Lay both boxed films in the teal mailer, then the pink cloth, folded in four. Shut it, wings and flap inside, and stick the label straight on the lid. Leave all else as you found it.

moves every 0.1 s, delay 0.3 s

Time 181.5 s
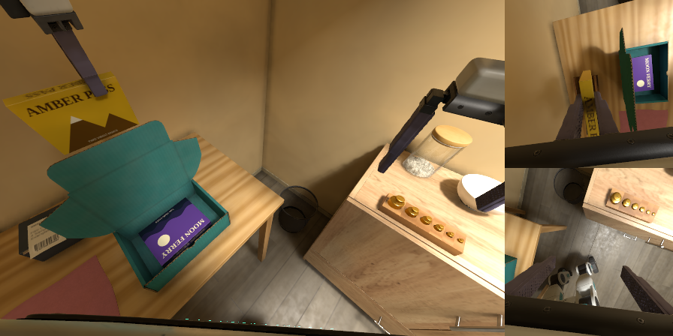C549 R574562295500600500584500446128e631521253 L422541343484597515569522431022e390498275 E503549

L544477474505499505500e525471492
L544490472505500505500e522479495
L542505471504500505500e520484498
L533525474504500505500e515492501
L523541479504500504500e509498504
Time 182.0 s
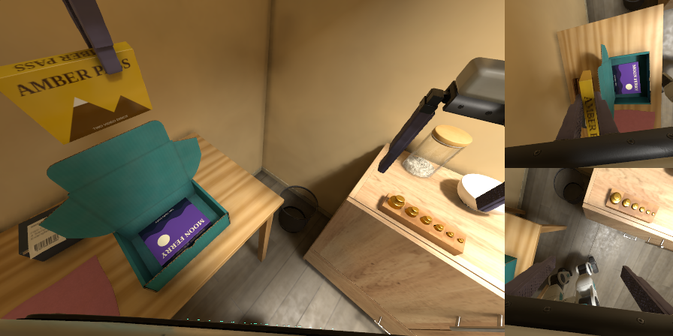C549 R574562295500600500584500446128e631521253 L446528329475594524567535435022e403481270 E503549

L512552484503500504500e506503508
L506555488503500504500e506505512
L502556490503500504500e507510517
L500556492503499504500e509514522
L498557494503499503500e512514522
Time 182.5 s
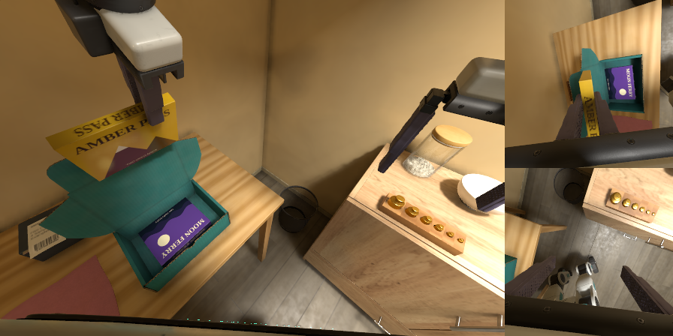C549 R574561295500600500584500446128e631521253 L457550319467589532564546438022e409480273 E503549

L498556495503500503500
L498551495502500502500
L498545496501500502500
L498535498
L498525499
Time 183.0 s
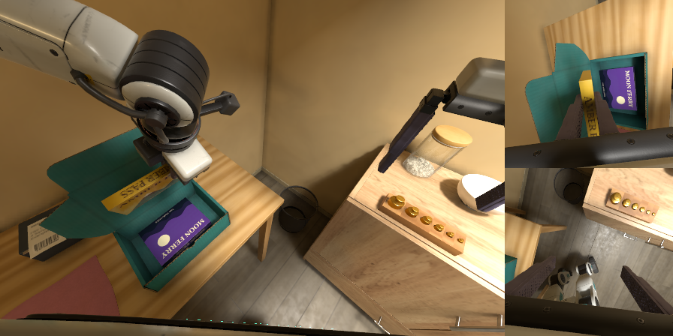C549 R574562295500600500584500446128e631521253 L456581315461585537562553442022e416488286 E503549

L499513499500500500500
hold
hold
hold
L497505502
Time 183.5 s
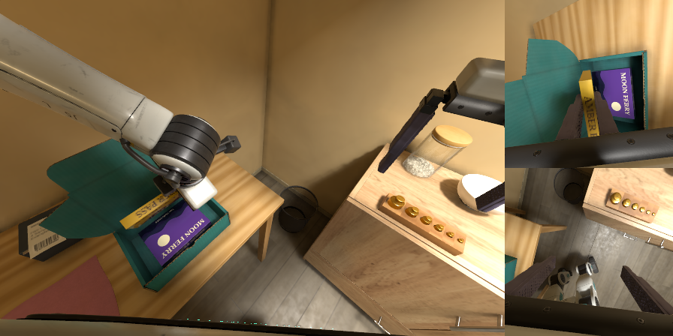C549 R574562295500600500584500446128e631521253 L455593314461584537561554442022e420494291 E503549

L493512504
L490520505e500508505
L489526506e500513508
L491527505e496522511
L493524504e493527511
L496519503e494524509
